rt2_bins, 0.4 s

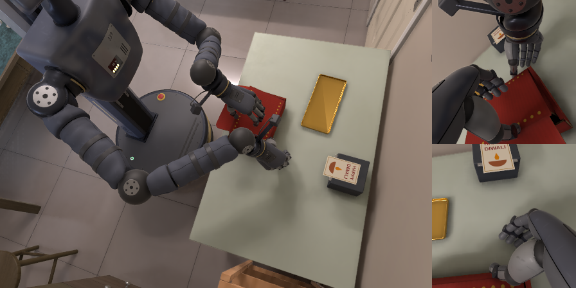R 671 -60 52, -5 57 -82, 83 -43 -35, 41, tips 15 18 124, 21 74 125, 4 74 125, -12 75 121, -28 77 109. L 547 -22 119, 10 -1 -100, -99 6 -10, 56, tips 15 -11 124, 21 -82 125, 4 -82 125, -12 -83 121, -27 -84 110. Base. Camera 737 -380 989, -27 26 -93, 92 36 -16

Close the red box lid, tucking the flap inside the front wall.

0 128 128 128 128 128 128 149 128 129 128 128 128 128 128 128 128 128 128 128 128 128 128 126 128 137 128 119 130 133 128 124 128 128 132 128 128 132 128 128 132 128 128 130 128 128 128 128
